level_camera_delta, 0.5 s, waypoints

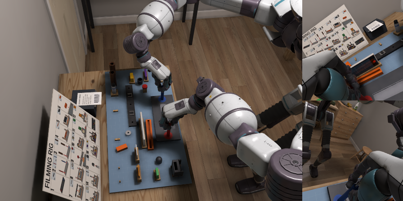R 63 1055 890, 7 100 -4, 79 -8 -61, 0, tips 19 52 151, 34 74 154, 7 61 152. L 99 1052 678, -8 100 -2, 98 8 18, 0, tips 28 -50 152, 33 -69 155, 7 -67 153. Base. Camera 1167, 1 79 61, 100 -1 0

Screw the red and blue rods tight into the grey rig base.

R503500496499500500500t504500499i499499499m501507500 L497500499500499501500t500499500i500500500m500500500 B500500500
